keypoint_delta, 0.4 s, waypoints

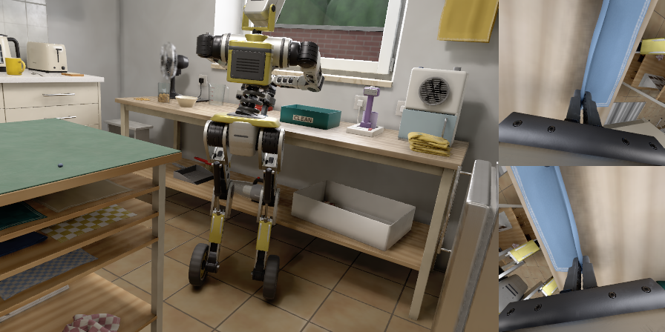R 100 311 2072, -18 94 -28, 50 34 80, 5. L -26 312 2151, -18 94 -29, -50 -34 -79, 7. Base. Camera 1121, 2 28 96, 100 -8 0

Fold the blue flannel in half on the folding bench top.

R499497499492495486517509527 L500497498491496488515509526 B500500500
